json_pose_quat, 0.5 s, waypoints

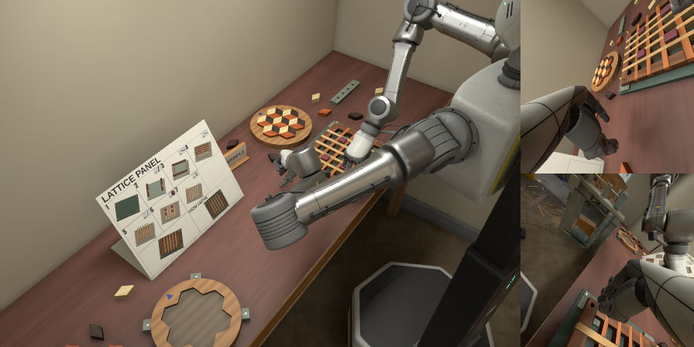R 355 136 883, 7 6 -100, -23 97 4, 0, tips 17 43 134, 26 54 135, 7 61 135, -11 46 62. L 485 336 887, 24 25 -94, -82 58 -5, 21, tips 14 -25 134, 17 -77 136, 7 -47 80, -11 -43 71. Base. Camera -310 999 1966, 57 -41 -71, -60 -80 -2
{"right": {"position": [0.355, 0.136, 0.883], "rotation": [0.039, -0.116, 0.992, 0.027], "gripper": 0.000, "thumb": [0.017, 0.043, 0.134], "index": [0.026, 0.054, 0.135], "middle": [0.007, 0.061, 0.135], "ring": [-0.011, 0.046, 0.062]}, "left": {"position": [0.485, 0.336, 0.887], "rotation": [0.166, -0.457, 0.872, 0.056], "gripper": 0.021, "thumb": [0.014, -0.025, 0.134], "index": [0.017, -0.077, 0.136], "middle": [0.007, -0.047, 0.080], "ring": [-0.011, -0.043, 0.071]}, "base": [0.000, 0.000, 0.000]}

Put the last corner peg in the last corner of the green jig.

{"right": {"position": [0.349, 0.142, 0.869], "rotation": [0.035, -0.129, 0.991, 0.030], "thumb": [0.015, 0.045, 0.133], "index": [0.025, 0.053, 0.134], "middle": [0.007, 0.057, 0.133], "ring": [-0.011, 0.046, 0.064]}, "left": {"position": [0.486, 0.335, 0.887]}}
